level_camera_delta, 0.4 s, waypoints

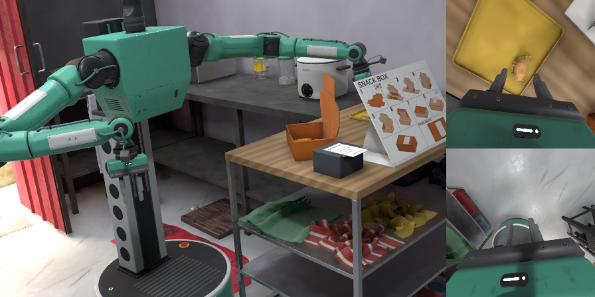R -320 586 1385, 3 99 -12, -93 -2 -36, 34. L 563 548 2109, 24 96 -12, -41 -1 -91, 57. Base. Camera 629, -3 32 95, 100 10 0

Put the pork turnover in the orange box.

R500500500 L502568502500502500503 B500500500
